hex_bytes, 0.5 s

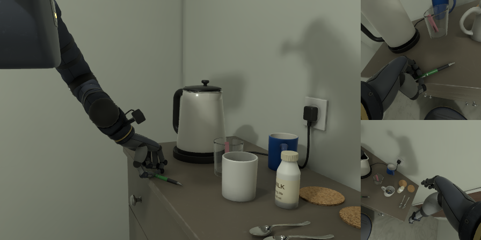R 60 -184 622, 0 100 0, 93 0 36, 96, tips 15 -12 123, 21 106 124, 4 106 125, -13 107 122, -28 104 102. L -68 332 875, 20 96 -17, -65 0 -76, 0, tips 18 -35 105, 19 -56 108, 7 -44 66, -9 -41 58, -21 -40 53. Camera 1277, 0 19 98, 100 0 0

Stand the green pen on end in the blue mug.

8008008008008008000008008008008008008008008008008008008008008008008CC7A9623800800800FE87FA8398137F47D381C8007F37F37F47F77FA7FB7F47F7
